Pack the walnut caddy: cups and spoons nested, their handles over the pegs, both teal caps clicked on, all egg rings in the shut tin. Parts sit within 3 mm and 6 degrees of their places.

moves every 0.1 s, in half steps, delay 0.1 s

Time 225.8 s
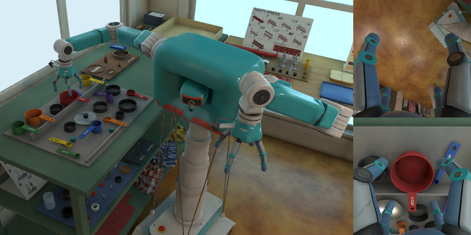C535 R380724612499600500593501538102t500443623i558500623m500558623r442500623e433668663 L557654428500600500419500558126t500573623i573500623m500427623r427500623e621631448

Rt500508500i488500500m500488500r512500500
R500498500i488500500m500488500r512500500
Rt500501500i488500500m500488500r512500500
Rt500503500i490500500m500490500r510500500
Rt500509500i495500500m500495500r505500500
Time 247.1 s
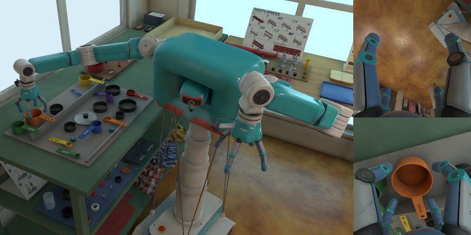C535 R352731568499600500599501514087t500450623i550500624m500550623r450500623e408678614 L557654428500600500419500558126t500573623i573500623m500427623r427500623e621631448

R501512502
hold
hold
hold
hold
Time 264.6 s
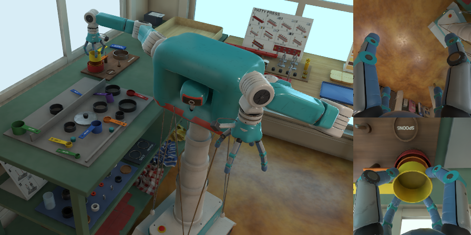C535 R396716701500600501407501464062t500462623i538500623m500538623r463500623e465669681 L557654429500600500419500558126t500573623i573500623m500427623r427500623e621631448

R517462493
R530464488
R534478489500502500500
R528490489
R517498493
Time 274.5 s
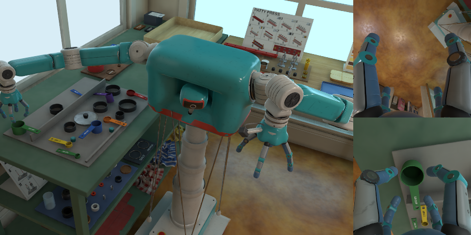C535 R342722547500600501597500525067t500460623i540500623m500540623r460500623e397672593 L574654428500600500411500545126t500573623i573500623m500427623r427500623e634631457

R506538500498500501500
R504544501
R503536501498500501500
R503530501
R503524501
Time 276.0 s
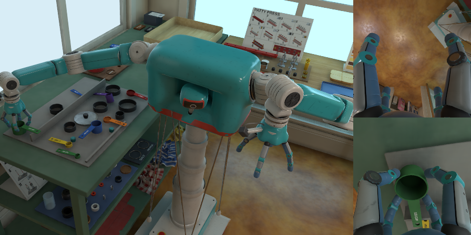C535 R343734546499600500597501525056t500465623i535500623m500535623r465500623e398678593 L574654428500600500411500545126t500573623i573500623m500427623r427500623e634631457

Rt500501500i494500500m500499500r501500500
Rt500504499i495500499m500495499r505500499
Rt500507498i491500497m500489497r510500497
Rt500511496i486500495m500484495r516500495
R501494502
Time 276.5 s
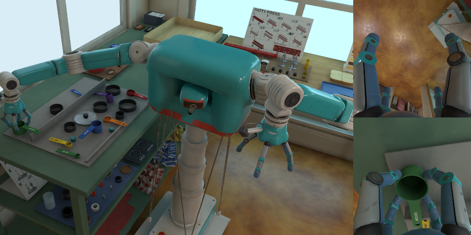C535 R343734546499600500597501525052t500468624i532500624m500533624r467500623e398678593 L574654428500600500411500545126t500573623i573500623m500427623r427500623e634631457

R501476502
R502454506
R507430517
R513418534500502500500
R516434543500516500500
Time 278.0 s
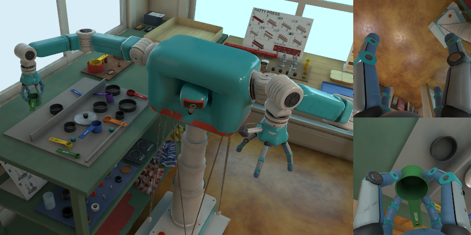C535 R353715577499600499578501437050t500469623i531500623m500532623r467500623e406664627 L574654428500600500411500545126t500573623i573500623m500427623r427500623e634631457

R525498572499562498500
R525498570500560500500
R525498570502560499500
R525498570501562497500
R525498572499562498500
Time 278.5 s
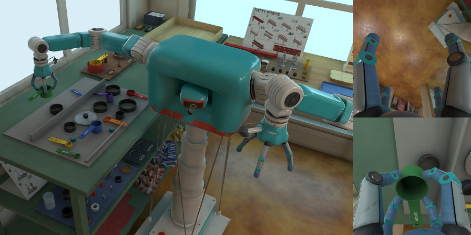C535 R360715596499600500530500405050t500469623i532500623m500532623r467500623e416668642 L574654428500600500411500545126t500573623i573500623m500427623r427500623e634631457

R525498572500562500500
R525498572500562500500
R525498570500560500500
R523498570502562499500
R525498570501562497500
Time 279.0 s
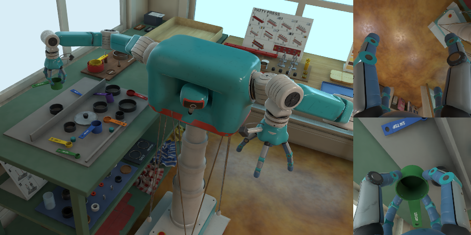C535 R367715616499600499472499404050t500469623i532500623m500532623r467500623e428673652 L574654428500600500411500545126t500573623i573500623m500427623r427500623e634631457

R525498570499562498500m499486496
R525498570500560500500m499486496
R525498570500560500500m499486496
R525498570500562500500m499486496
R525498572500562500500m499486496
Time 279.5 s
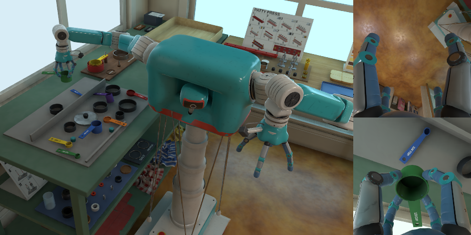C535 R373715635500600500423500436050t500469623i532500623m500532623r467500623e440676659 L574654428500600500411500545126t500573623i573500623m500427623r427500623e634631457

R525498570500562500500m499486496
R525498570500562500500m499486496
R523498570502560499500m498486496
R523498572501560497500m498486496
R525498570499562498500m498486496
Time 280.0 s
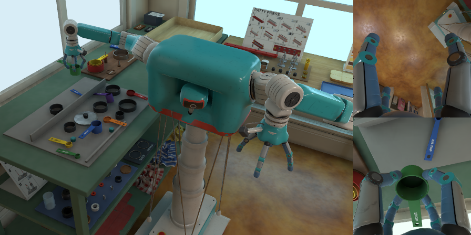C535 R380715654500600500401500489050t500469623i532500623m500532623r467500623e450678663 L574654428500600500411500545126t500573623i573500623m500427623r427500623e634631457

R525498570500562500500m498486496
R525498572500562500500m498486496
R525498570500560500500m498486496
R525498570500560500500m498486496
R525498570500562500500m498486496
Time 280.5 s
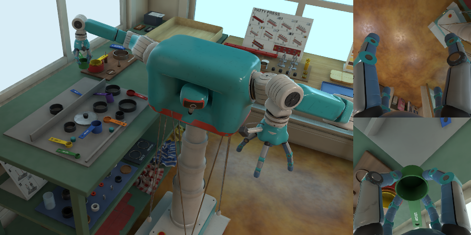C535 R387715674500600499411501547050t500469623i532500623m500532623r467500623e456679665 L574654428500600500411500545126t500573623i573500623m500427623r427500623e634631457

R522498569500560500500m498486496
R522498569502560499500m498486496
R524498568502560499500m498486496
R523498566500556500500m498486496
R519498553500546500500m498486496
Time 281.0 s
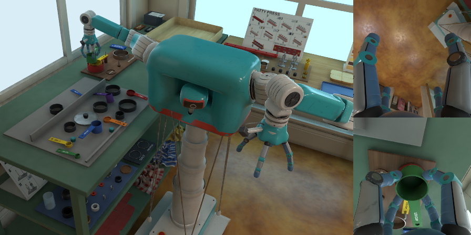C535 R393715693500600499452501588050t500469623i532500623m500532623r467500623e458677666 L574654428500600500411500545126t500573623i573500623m500427623r427500623e634631457

R512498536502532499500m498486496
R506496517500516500500m498486496
Rm498486496
R500498500m498486496
Rm498486496
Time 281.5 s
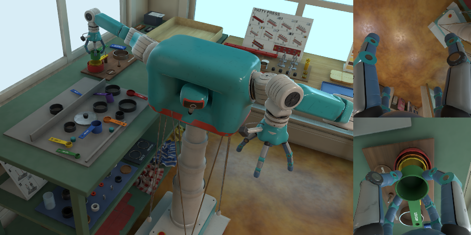C535 R396715701500600499476501597050t500469623i532500623m500532623r467500623e458676667 L574654428500600500411500545126t500573623i573500623m500427623r427500623e634631457

R500502500t500509498m498486496
R497512497502498499500m498486496
R494524494504498499500m498486496
R494526496m498486495
R497526499m498486495
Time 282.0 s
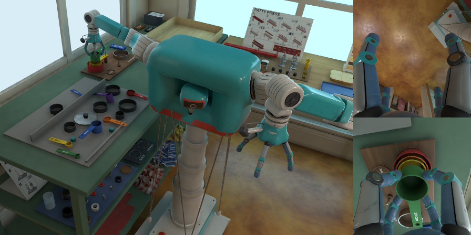C535 R395718701500600500475500597051t500468623i531500623m500532623r467500623e457677666 L574654428500600500411500545126t500573623i573500623m500427623r427500623e634631457

R500524500t500510497m498486496
R502520499m498486496
R502512499m498486496
Rm498486496
Rm498486496
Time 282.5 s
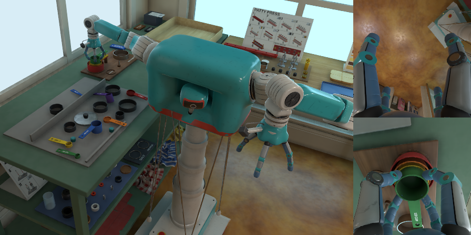C535 R395724700501600501475500597050t500468623i531500623m500532623r467500623e457680665 L574654428500600500411500545126t500573623i573500623m500427623r427500623e634631457

Rm498486496
Rm498486496
R500504500m498486496
R499510503m497486496
R499512503m497486496
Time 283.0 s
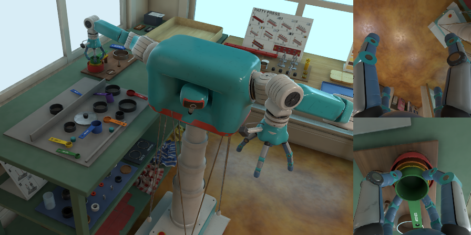C535 R395725700501600501475499597050t500468623i531500623m500532623r467500623e457681665 L574654428500600500411500545126t500573623i573500623m500427623r427500623e634631457

R500510500m497486496
R502506499m497486496
Rm497486496
Rm497486496
Rm497486496
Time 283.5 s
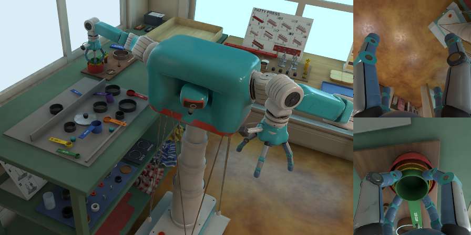C535 R395728701501600501475499597050t500468623i532500623m500532623r467500623e457682665 L574654428500600500411500545126t500573623i573500623m500427623r427500623e634631457

Rt500507498i490500497m498489497r511500497
R500498500t500502499i497500499m499496499r504500499
Rt500499500i501500500m500501500r499500500
Rt500498500i502500500m500502500r498500500
Rt500497500i503500500m500503500r497500500
Rt500496500i504500500m500504500r496500500
Rt500496500i505500500m500504500r496500500
Ri503500500r498500500
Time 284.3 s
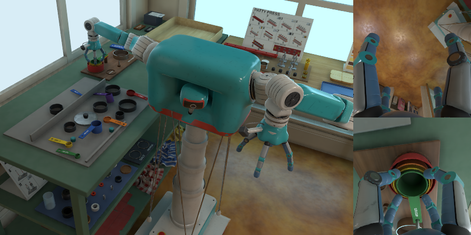C535 R395728701501600501475499597058t500464623i535500623m500536623r464500623e457682665 L574654428500600500411500545126t500573623i573500623m500427623r427500623e634631457

Ri502500500r499500500
hold
hold
hold
R500474500t500503500i497500500m500497500r503500500
R500452500t500506499i491500499m500491499r509500499
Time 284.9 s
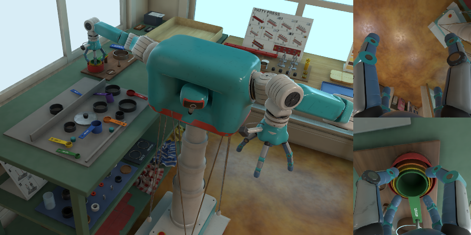C535 R395727701501600501475500597063t500462623i538500623m500538623r462500623e457682665 L574654428500600500411500545126t500573623i573500623m500427623r427500623e634631457

R500448500t500502500i497500500m500497500r503500500
R500454500t500499500i501500500m500501500r499500500
R500472500
hold
Ri501500500m500501500
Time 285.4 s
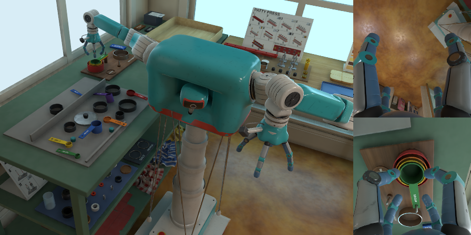C535 R395717701500600501475499597059t500464623i536500623m500536623r464500623e457677666 L574654428500600500411500545126t500573623i573500623m500427623r427500623e634631457

hold
B499500499
B493500495
B482500486
B469501475
R507500510 L506494511 B458500466
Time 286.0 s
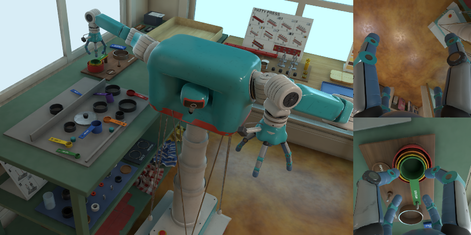C535 R399716705501600501476499597059t500464623i536500623m500536623r464500623e461676671 L573655429500600501411500546126t500573623i573500623m500427623r427500623e634631459

B449500459
R501498502 B443500451
L497498499 B439501445
R503498503 L501496502 B439501443
B442500444
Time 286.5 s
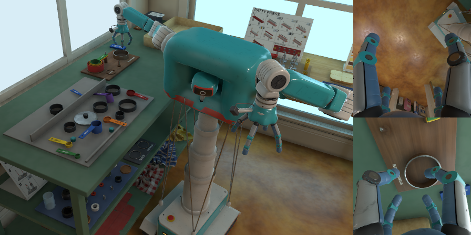C535 R434717747501600501489499599059t500464623i536500623m500536623r464500623e491676704 L572654451500600500418500557126t500573623i573500623m500427623r427500623e635631471

B448501447
B456501453
R499496496 B466502463
B479502474
R494498496 L496500495
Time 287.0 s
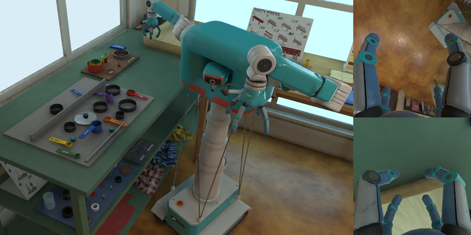C535 R474717784500600500503500600059t500464623i536500623m500536623r464500623e523676733 L568654472500600500427500568126t500573623i573500623m500427623r427500623e633631482

R489496493 L498502492
L498502492
hold
hold
hold
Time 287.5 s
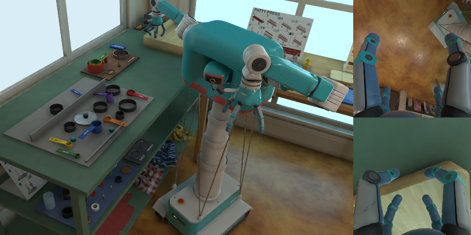C535 R479717787501600501506499600059t500464623i536500623m500536623r464500623e527676736 L566654473500600500429500570126t500573623i573500623m500427623r427500623e632631482

hold
hold
hold
hold
R495498478500490500500 B500500500
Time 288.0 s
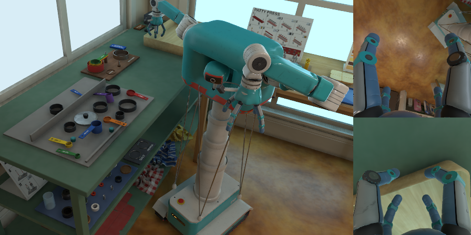C535 R479717787501600500506499600059t500464623i536500623m500536623r464500623e527676736 L566654473500600500429500570126t500573623i573500623m500427623r427500623e631631482

R490498455500480500500
R486500429500470500500
R479502410500460500500
R478502398500454500500
R476502394497452499500
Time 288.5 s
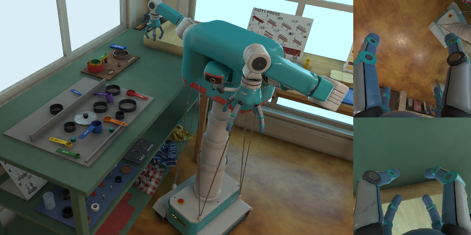C535 R475717773500600501484499599059t500464623i536500623m500536623r464500623e533682733 L566654473500600500429500570126t500573623i573500623m500427623r427500623e631631482

R477502396497454499500
R476502394497454499500
R474500395500454500500e502502499
R474500395500452500500e499490504
R477502396497452499500e487494504
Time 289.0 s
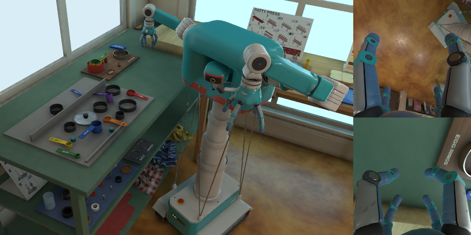C535 R469718744501600502443499582059t500464623i536500623m500536623r464500623e536687731 L566654473500600500429500570126t500573623i573500623m500427623r427500623e631631482

R477502396497454499500
R475500397498454501500e469492508
R475500397498452501500e460476513
R477502396497454499500
R477502396497454499500
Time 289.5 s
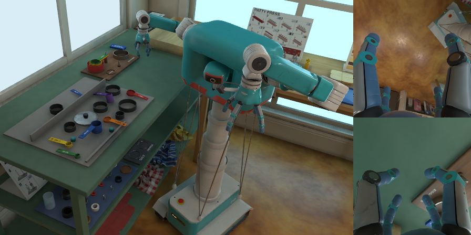C535 R462719715500600501412500548059t500464623i536500623m500536623r464500623e529684733 L566654473500600500429500570126t500573623i573500623m500427623r427500623e631631482

R475500397500454500500e425484503
R475500397500454500500e418466506
R476500394497452499500e408474496
R476500394497452499500e400482484
R475500397498454501500e397460481
